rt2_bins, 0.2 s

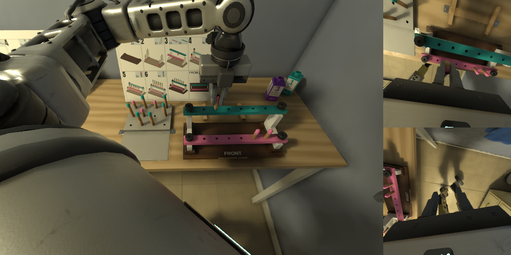R 326 -203 232, 0 0 -100, -47 -88 0, 42. L 397 176 208, 0 1 -100, 62 -79 -1, 12. Base. Head 37 53. Camera 100 45 492, 49 37 -79, 60 -80 0

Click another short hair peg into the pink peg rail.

0 128 128 128 128 128 128 158 135 91 122 128 128 128 255 128 128 128 128 128
